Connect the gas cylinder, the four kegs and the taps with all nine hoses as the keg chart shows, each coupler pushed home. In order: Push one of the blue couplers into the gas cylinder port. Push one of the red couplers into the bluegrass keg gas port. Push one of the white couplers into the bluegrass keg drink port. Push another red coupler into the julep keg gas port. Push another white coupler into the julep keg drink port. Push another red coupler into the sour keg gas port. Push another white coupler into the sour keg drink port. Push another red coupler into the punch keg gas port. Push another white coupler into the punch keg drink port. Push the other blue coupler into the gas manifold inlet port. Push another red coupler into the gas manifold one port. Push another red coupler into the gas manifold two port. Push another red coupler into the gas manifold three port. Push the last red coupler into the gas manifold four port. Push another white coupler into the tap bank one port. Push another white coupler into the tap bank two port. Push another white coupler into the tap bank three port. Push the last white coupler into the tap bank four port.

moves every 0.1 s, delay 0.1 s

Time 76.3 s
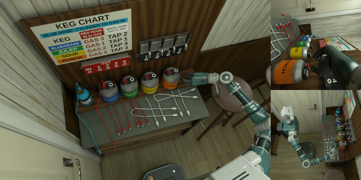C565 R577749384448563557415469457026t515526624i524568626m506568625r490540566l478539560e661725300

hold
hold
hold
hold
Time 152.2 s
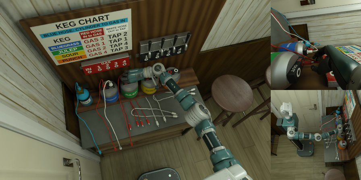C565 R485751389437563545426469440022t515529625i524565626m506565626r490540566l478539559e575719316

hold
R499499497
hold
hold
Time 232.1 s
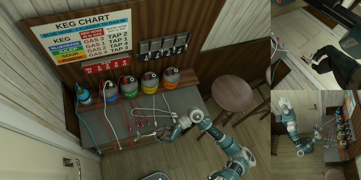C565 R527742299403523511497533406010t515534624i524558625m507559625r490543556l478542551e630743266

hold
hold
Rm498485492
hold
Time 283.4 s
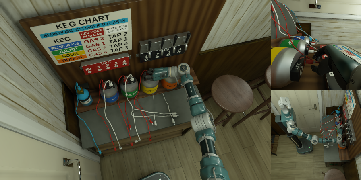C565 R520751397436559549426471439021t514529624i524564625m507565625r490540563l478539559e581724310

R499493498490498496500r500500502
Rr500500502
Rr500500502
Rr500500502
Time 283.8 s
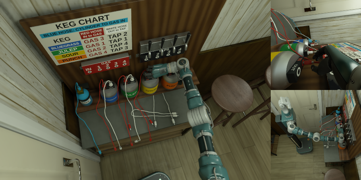C565 R520751397437564544426469440021t515529624i524564625m507565626r490540565l478540559e576717313

R500499497
hold
Rt500504501i500495500m499494500
R500498495
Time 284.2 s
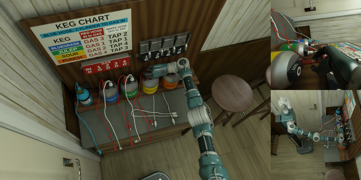C565 R520751397437564545426469440017t515530625i524562626m506562626r490540566l478540559e576716313

Rt500504500i500495500m500494500
R501498495t500506500i500494500m500494500
R501498496t500506500i500495500m500494500
Rt500505500i500494500m500494500
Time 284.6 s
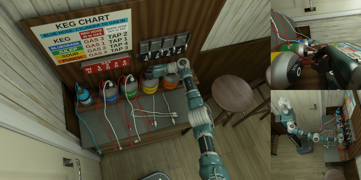C565 R521750396437564545426469440005t515536625i524556626m506556626r490540566l478540559e578718312

Rt500501499i500494499m500493499
Ri500494500m500493499
R500501497t500501499i499494499m500493499
R502503496t500507498i499499499m500497498
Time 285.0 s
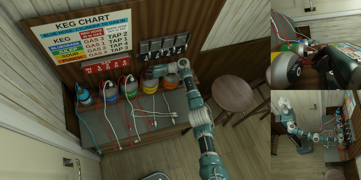C565 R521750396437564545426469440002t515534625i524551626m507551627r490540566l478540559e578718312

R502505496t501512497i498498498m499496497r500500498l501500499
R502508497l501500498
R500510497i499496499r500500497
R500512497l500500498
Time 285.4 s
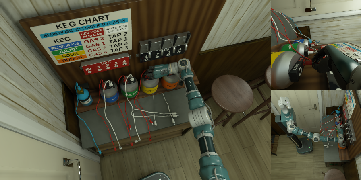C565 R522751396437563545426469440000t513537624i523553626m506552626r490540563l479540557e577717312

R500514497r500501498l500500498
R500516498
R501517498
R501517499
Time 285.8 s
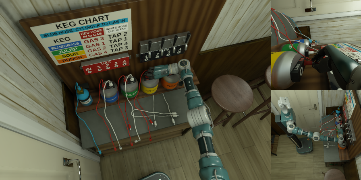C565 R521753396436562545427468440000t513538624i524554626m506552626r490541562l479540556e574714313

R501513499
R501510498e502506498
R500507498e509515496
R500503498
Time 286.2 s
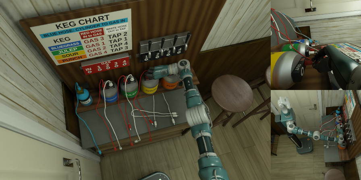C565 R521753396436563545427468440000t513538624i524554626m506553626r490541562l479540556e574715313

R500501498
hold
R500502497
hold
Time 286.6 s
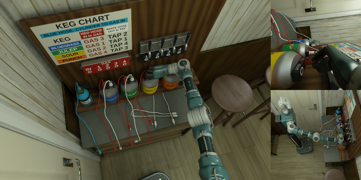C565 R521752396437564544426469440000t513538624i524554626m506553626r490541562l479540556e576717313

hold
hold
R500501498
Rt502504499i499498499m500498498
R499500499t502496500i500506499m500506499r500500502l500500502
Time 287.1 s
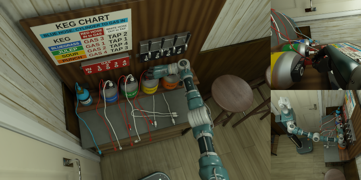C565 R521752396437564544426469440000t514538624i524554626m506553626r490541562l479540556e576717313

R500500498t501490500i500512500m500513499r500499503l500499503
R504499492t501488500i501511499m500513499
R510498484i500510499m500510499r499500502l500500502
R520497475i500504499m500504500
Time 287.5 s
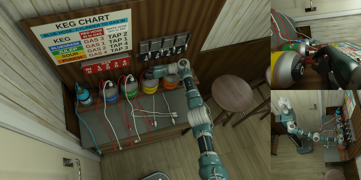C565 R522753395437564544426469440022t515529624i524565626m506566625r491540565l479539559e582722310

R527495469i499502500r500500501
R532495465m500499501
R534494464
R535494465i500499500
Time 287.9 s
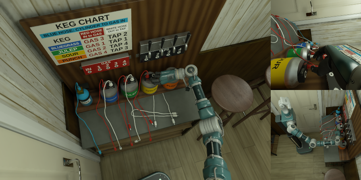C565 R534751383438564545425470441027t515526624i524568625m506568625r490540566l478539559e602734299

R534493467
R528494473
R521495480e519503485
R510498489
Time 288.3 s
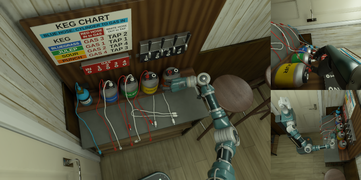C565 R547749371438564545426470440027t515526624i524567625m506567626r490540566l478539559e616736289

R503499495
hold
hold
B501501499
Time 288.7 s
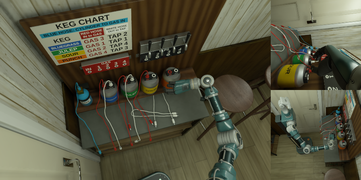C565 R549749369437564545426469440027t515526624i524567625m506567626r490540566l478539559e617736288

B508506495
B519516488
B529525482
B531527481
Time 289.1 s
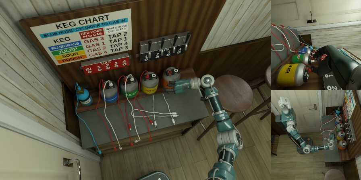C565 R548748372438564546425469442027t515526624i524567625m506567626r490540566l478539559e611736290

B524521486
hold
hold
hold
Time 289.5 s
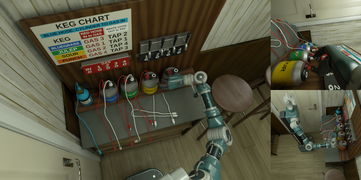C565 R541749377440564548423469444027t515526624i524567625m506567626r490540566l478539559e607736292

hold
hold
hold
hold
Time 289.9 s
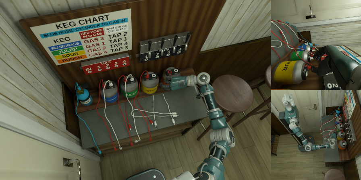C565 R544749376440564548423469444027t515526624i524567625m506567626r490540566l478539559e607736292

hold
hold
hold
R500500497500500499500
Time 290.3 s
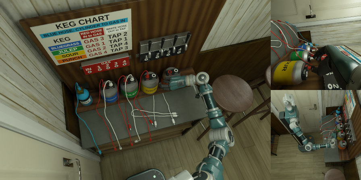C565 R543749376440564548423469444027t515526624i524567625m506567626r490540566l478539559e607736292

R505506489501501495500
R512512478502503491500
R519519467502504487500
R523523462501505484500
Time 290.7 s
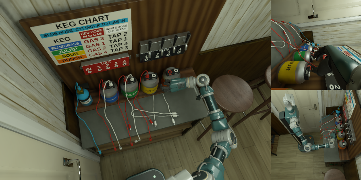C565 R547752371447568551419477446027t515526624i524567625m506567626r490540566l478539559e615735284

R524527460498505483500
R522527461495505483500e531479472
R520528464492506485500e524480478
R518527467489506486500
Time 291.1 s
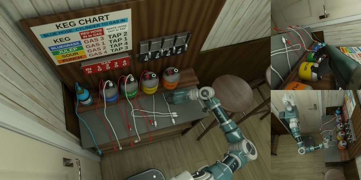C565 R557764355468580551412495453027t515526624i524567625m506567626r490540566l478539559e629727272

R515525472486506489500
R512523476484506491500
R509524481483506492500
R508528483482506493500
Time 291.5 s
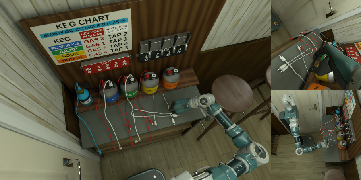C565 R564776343487594532407500462027t515526624i524567625m506567626r490540566l478539559e632722270

R507536486483506494500
R506544488484506494500
R504549492487505495500
R502549496491504496500
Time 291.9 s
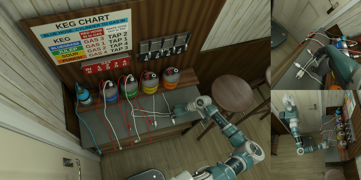C565 R568794338496599511404499470027t515526624i524567625m506567626r490540566l478539559e627729272

R500542500495502497500
R499532501
R499517500499500500500
R499506499
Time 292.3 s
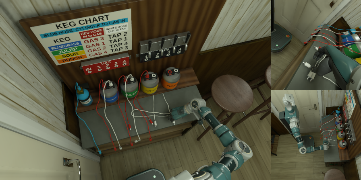C565 R568807338498600506404500472027t515526624i524567625m506567626r490540566l478539559e621736274

hold
hold
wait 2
R500499500
R501499500
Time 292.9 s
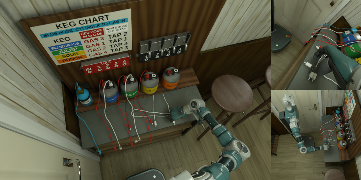C565 R568808338498600505404500472027t515526624i524567625m506567626r490540566l478539559e621737274

hold
hold
hold
R499508499498501499500
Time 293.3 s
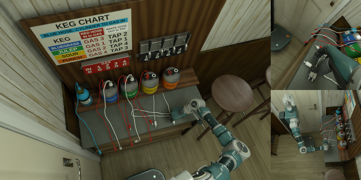C565 R568808338498600505404500472027t515526624i524567625m506567626r490540566l478539559e621737274

R500517499497501498500
R499524499496500498500
R499524499497500499500
R499520499
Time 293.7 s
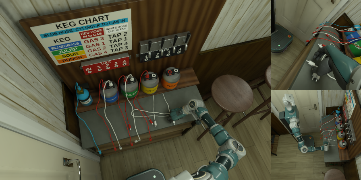C565 R568818338500600500404500473027t515526624i524567625m506567626r490540566l478539559e616741277

R500515499
R500508499500500500500
hold
hold
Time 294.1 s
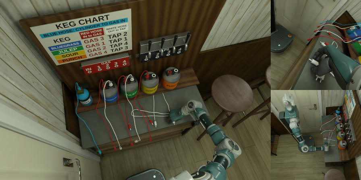C565 R568820338500600500404500473026t515526624i524567625m506567626r490540566l478539559e614743277

Rt500505500i500498500m500496499r500500499
Rt501514496i499493498m500492497r500500497l501500498
Rt502524492i499488497m500487495
R499501498t503525491i498488496m500488495r500500497l501500497
Rt502519493i499490497r500500497
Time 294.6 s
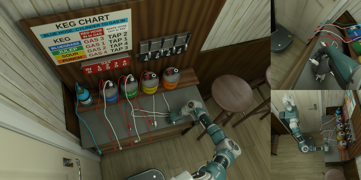C565 R568821338500600500404500473011t516535622i523562624m506561623r490540563l479539558e614743277

Ri499490497m499490496r500500497l500500498
Rt502520493i499489497m499489496r500500497l500500498
Rt502520492r500500497l500500498
Rt502521492i498488497m499488496l500501498
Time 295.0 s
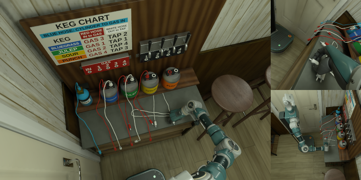C565 R568821338500600500404500473010t516536623i523561624m506560624r491540560l479539555e614743277

hold
Rm499488495r500501498l500501498
hold
hold
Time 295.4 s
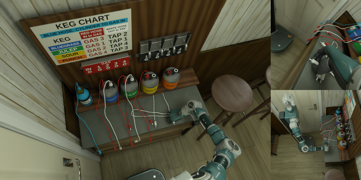C565 R568820338500600500404500473010t516535623i523560625m506560624r491540558l479541553e614743277

Rt502522491r499501499l500501499
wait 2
R499490499501499499500r500502499e503498498
R499479499503498498500e509493497
R497467499507496496500
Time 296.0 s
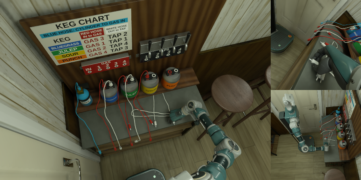C565 R568818338500600500404500472010t516535623i523560625m506560624r490542556l478542551e615741276

R495464498510493493500
R493467497513490492500
R493474497514489491500
R493479497515489492500
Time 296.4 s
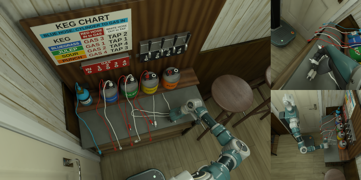C565 R567805339509598516408515463010t516535623i523560625m506560624r490543556l478542551e623733275

R494481498515489493500
R496482497515489496500
R497481496516489499500
R499480496515488504500
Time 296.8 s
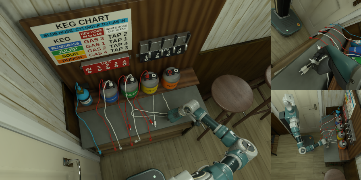C565 R565797339514591538417531454010t516535623i523560625m506560624r490543556l478542551e628727273

R500480496514488508500
R502482497513489511500
R503483497512489513500
R503484497510489514500
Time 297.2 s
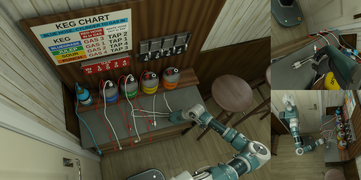C565 R564789338496582557421532447010t516535623i523560625m506560624r490543556l478542551e635715268

R504485498509490515500
R504486498509490515500e508485488
R504486499508490516500
R504485498508490516500
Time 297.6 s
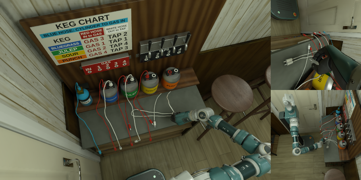C565 R565783338471571564424523439010t516535623i523560625m506560624r490543556l478542551e639707263

R504482499508490517500
R503475499507490516500
R500468501507491515500t501522491i499489495
R498462503506492512500
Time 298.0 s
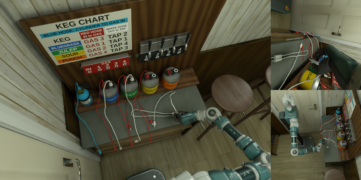C565 R566773338447555565429513431010t516535623i523560625m506560624r490543556l478542551e639716255

R497460504505493510500
R497459505504495507500
R496459505503496505500
R495458504503497503500
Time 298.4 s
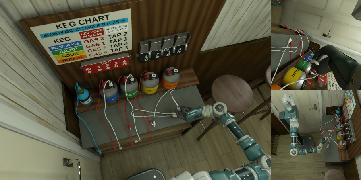C565 R565757340435543563434509426010t516535623i524560624m506560624r490543556l478542551e639716255

R495458504503497502500
R495459504502498501500
R494458505502499501500
R494458505
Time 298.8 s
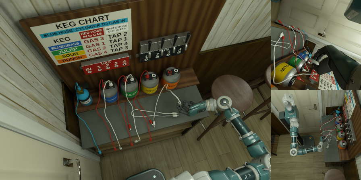C565 R562738343432539562436510424010t516535623i524560624m506560624r490543556l478542551e639712258

R494458505501499500500
R494458505501499499500
R494458505
R494458505501500499500
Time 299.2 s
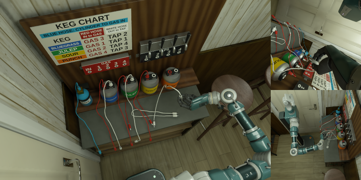C565 R560721346432539562437511423010t516535623i524560624m506560624r490543556l478542551e639705263

R494458505501500498500
R493457505501500497500
R493458505501500497500
R493458505501501498500
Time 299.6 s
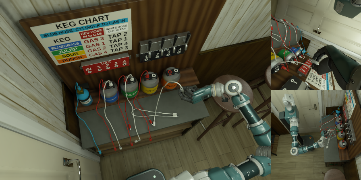C565 R558706348433541562437514423010t516535623i524560624m506560624r490543556l478542551e639695268

R493458505501501498500
R493458505501501497500
R493458505501501496500
R493458505500501496500
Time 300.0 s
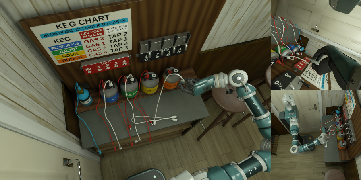C565 R556687351436544563437518424010t515535623i524560624m506560624r490543556l478542551e637681272

R493457505500501497500e490467508
R493459505501502497500e489470508
R494465504501502497500e489474507
R496477502500501498500e493483503
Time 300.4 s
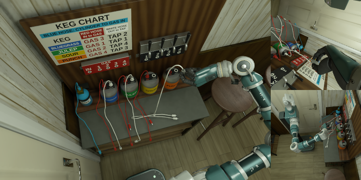C565 R553672354439546564437520425010t515535623i524560624m506560624r490543556l478542551e632667276

R498491499500500499500e497494502
hold
hold
hold
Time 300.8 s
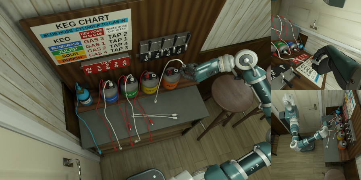C565 R553669354440547564437521426010t515535623i524560624m506560624r490543556l478542551e631665276

hold
R498500497
hold
hold
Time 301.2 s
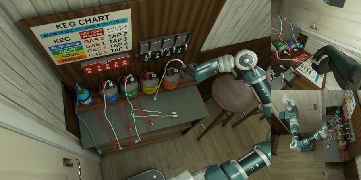C565 R553669354440547564437521426010t515535623i524560624m506560624r490543556l478542551e631666276

hold
hold
hold
hold
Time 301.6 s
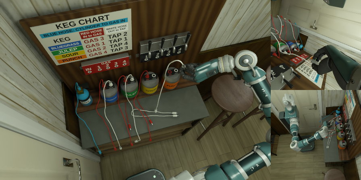C565 R553669354440547564437521426010t515535623i524560624m506560624r490543556l478542551e631666276

hold
hold
hold
hold
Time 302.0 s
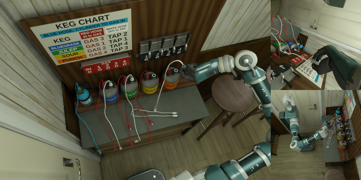C565 R553669354440547564437521426010t515535623i524560624m506560624r490543556l478542551e631666276

hold
hold
hold
hold
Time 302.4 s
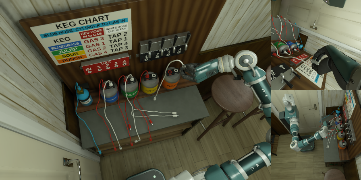C565 R553669354440547564437521426010t515535623i524560624m506560624r490543556l478542551e631666276

hold
Ri498490497m500488494
hold
hold
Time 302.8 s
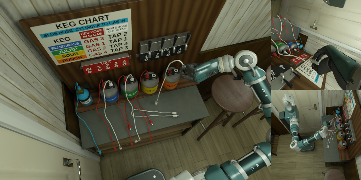C565 R553669354440547564437521426010t515535623i523560624m506560624r490543556l478542551e631666276

hold
hold
hold
hold
